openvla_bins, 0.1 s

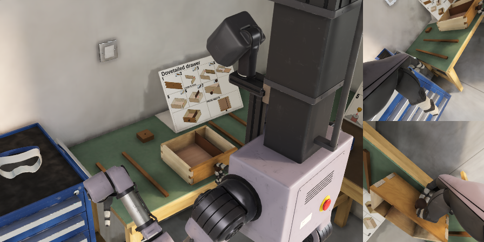R 155 198 1940, -59 -46 66, 5 80 60, 23, tips 15 27 124, 22 67 125, 5 65 125, -12 43 56, -28 40 51. L -251 299 1579, -1 83 55, 17 55 -82, 96, tips 15 12 123, 26 -106 124, 5 -106 126, -16 -107 122, -39 -99 105. Base. Camera 1281, 1 -83 -55

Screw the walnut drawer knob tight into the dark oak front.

128 128 128 105 110 154 24 128 128 128 128 128 128 128 128 128 128 128 128 128 128 128 128 128 128 128 128 128 255 128 128 128 128 128 128 128 128 128 128 128 128 128 128 128 128 128 128
